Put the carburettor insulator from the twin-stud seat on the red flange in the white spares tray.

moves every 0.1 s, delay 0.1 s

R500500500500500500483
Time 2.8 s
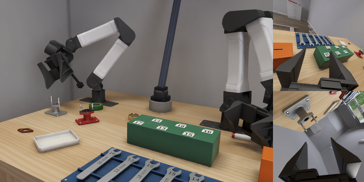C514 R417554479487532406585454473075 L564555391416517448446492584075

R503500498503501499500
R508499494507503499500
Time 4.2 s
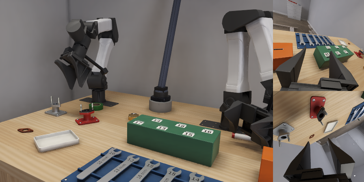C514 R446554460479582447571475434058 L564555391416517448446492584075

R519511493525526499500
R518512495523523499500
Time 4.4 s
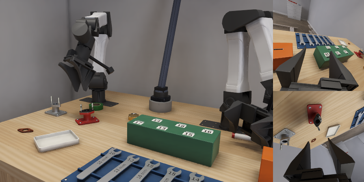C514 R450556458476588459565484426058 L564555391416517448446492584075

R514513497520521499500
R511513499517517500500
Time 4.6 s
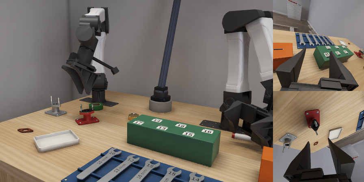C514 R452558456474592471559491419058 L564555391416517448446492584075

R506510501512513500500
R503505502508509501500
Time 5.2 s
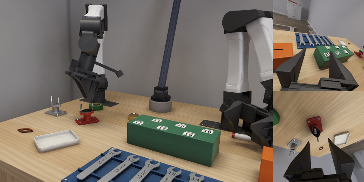C514 R454561457474595484550499413055 L564555391416517448446492584075

R492506498504503503500
R490515497
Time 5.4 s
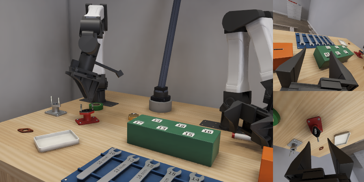C514 R454562457473595485550500413055 L564555391416517448446492584075

R490525496504503503500
R491528497503503503500
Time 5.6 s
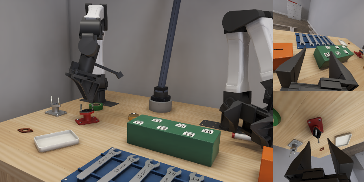C514 R454564457473595487549502413055 L564555391416517448446492584075

R492531499502503503489
R494530503503502502500
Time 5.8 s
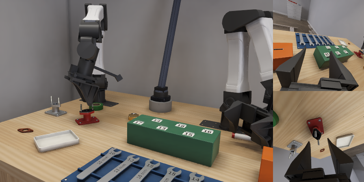C514 R453568457473596489549504413044 L564555391416517448446492584075

R495525503
R495519501
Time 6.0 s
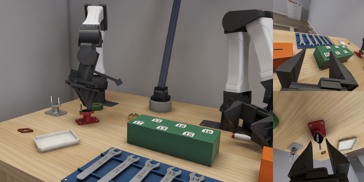C514 R453571458472596491548506413044 L564555391416517448446492584075

R495515500500502502500
hold
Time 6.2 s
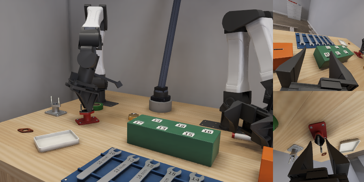C514 R453573458472596491548506413044 L564555391416517448446492584075

hold
hold
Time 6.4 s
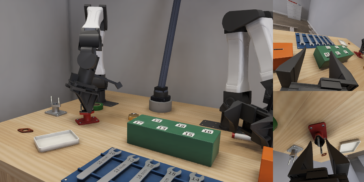C514 R453573458472596490548505413044 L564555391416517448446492584075

R496507501
R496507501501502502497
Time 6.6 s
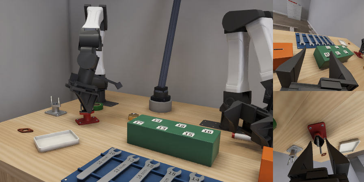C514 R453573457472596490548505413044 L564555391416517448446492584075

R498504501500501501496
R500501500
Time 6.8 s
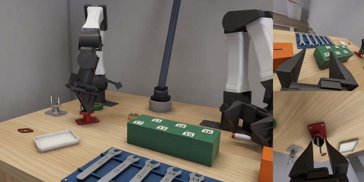C514 R453573457472596490548505413040 L564555391416517448446492584075

R501500500500500500497
hold
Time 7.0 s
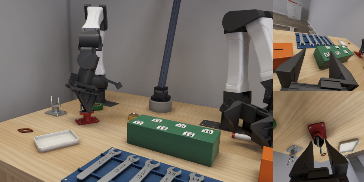C514 R453573457473596490549505413037 L564555391416517448446492584075

R500500500500501500497
hold
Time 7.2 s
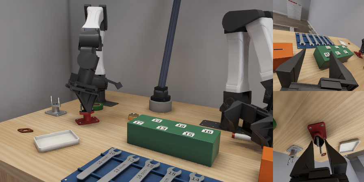C514 R453573457473596490549505413034 L564555391416517448446492584075

R500500500500501500497
hold
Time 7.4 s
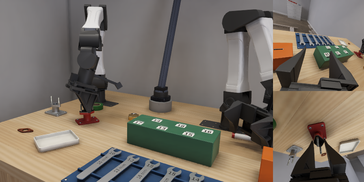C514 R453573457473596489549504413031 L564555391416517448446492584075

R499498501500501501497
R499490503
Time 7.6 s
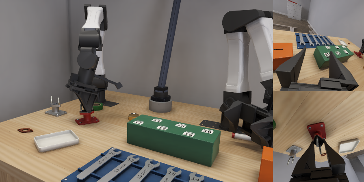C514 R454573457473596489549504413032 L564555391416517448446492584075

R499480505501501501500
R499472505501501501509
R499464505501500501500
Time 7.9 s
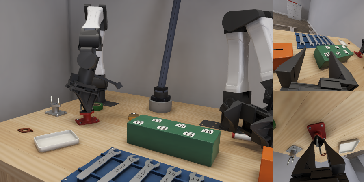C514 R454572457473596490549505413032 L564555391416517448446492584075

R499456502500499501500
R499459501500496500500
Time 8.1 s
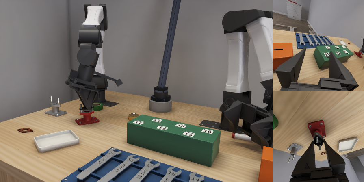C514 R454567457473596490549505413031 L564555391416517448446492584075

R497469492501492499500
R495478480502487498500
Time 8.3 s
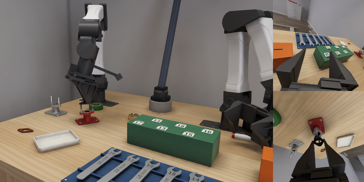C514 R453562456473596489550504413031 L564555391416517448446492584075

R490485462501483497500
R485493444499481497500
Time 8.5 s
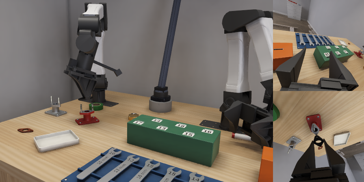C514 R452559452474596487554503416031 L564555391416517448446492584075

R481499436498479497500
R479501432496478498500
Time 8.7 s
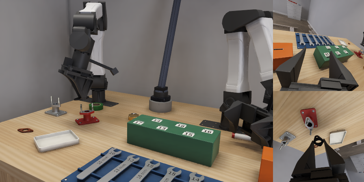C514 R449558444475596486560504420031 L564555391416517448446492584075

R479506431495477498500
R480512431494476498500
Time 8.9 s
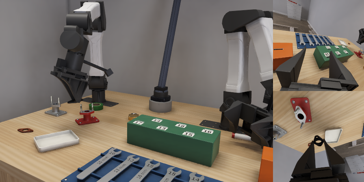C514 R446558435477596483567503426031 L564555391416517448446492584075

R482520434495477498500
R484526438495478498500
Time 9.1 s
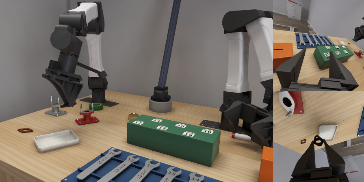C514 R443561426479596479573501432031 L564555391416517448446492584075

R488532445496480498500
R491536455497482498500
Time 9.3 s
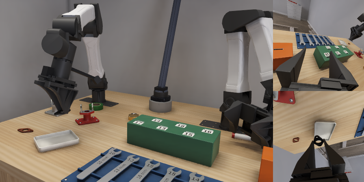C514 R441565418481595477579501438031 L564555391416517448446492584075

R494541474500485498500
R496543490502488498500
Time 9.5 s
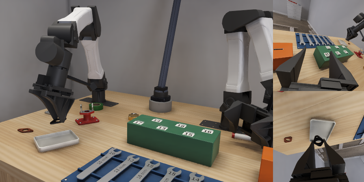C514 R440570414483596476583501444031 L564555391416517448446492584075

R497534497502491498500
R498526500502494498500
